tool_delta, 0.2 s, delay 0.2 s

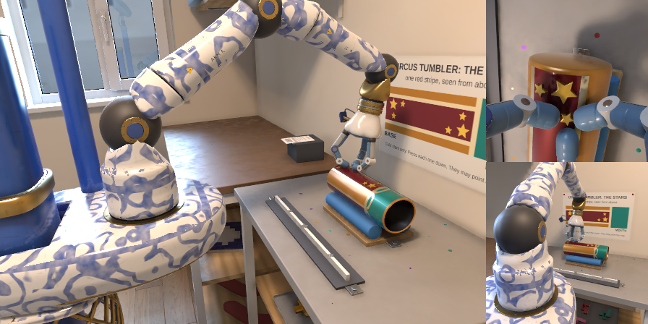R 261 316 835, -24 97 1, 96 24 -17, 12, tips 0 -15 133, 12 8 133, -11 7 132. Base. Camera 429, -2 32 95, 100 6 0

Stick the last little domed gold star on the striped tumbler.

R500500495500500500502t500500500i500500500m499501500 B500500500
